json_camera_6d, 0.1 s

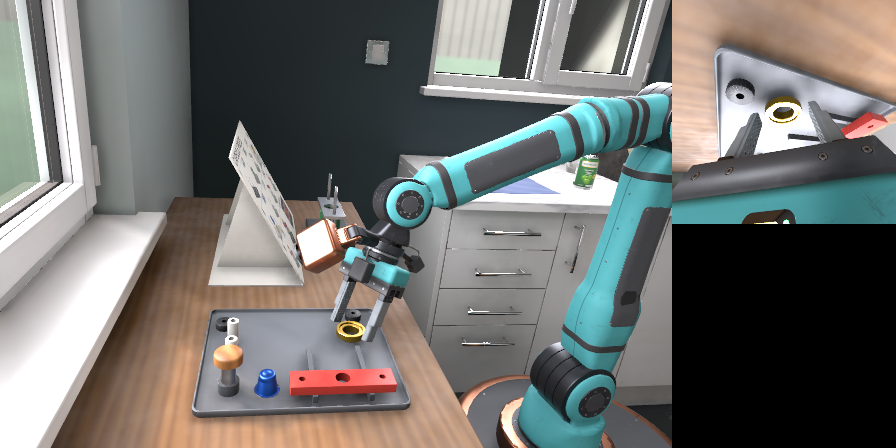R 29 171 827, -37 93 5, 68 30 -67, 65. Camera 473, 8 -93 -35
{"arm": {"position": [0.029, 0.171, 0.827], "rotation": [0.634, 0.213, 0.743, 0.681, 0.301, -0.667], "gripper": 0.065}}

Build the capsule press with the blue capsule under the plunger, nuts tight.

{"arm": {"position": [0.028, 0.172, 0.827], "rotation": [0.634, 0.213, 0.743, 0.681, 0.301, -0.667], "gripper": 0.025}}
